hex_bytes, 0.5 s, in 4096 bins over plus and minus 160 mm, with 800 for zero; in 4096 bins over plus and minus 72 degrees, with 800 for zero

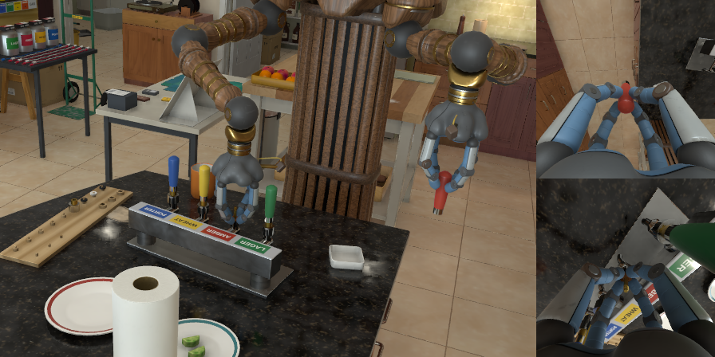R -30 730 1422, 0 100 0, -63 0 -78, 14, tips 0 -17 177, 17 -3 178, 3 17 178, -16 2 178. L 425 500 1212, 0 100 0, -92 0 -39, 22, tips 0 21 178, 21 1 179, 0 -20 178, -21 0 178. Base. Camera 860, 3 40 92, 100 -8 0

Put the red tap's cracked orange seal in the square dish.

8098027E67FA7FFDC6FFF8008227E37CB80C7DF7F17D77E182C7F07E2800800800800800800F67800800800800800800800800800800800800800800800
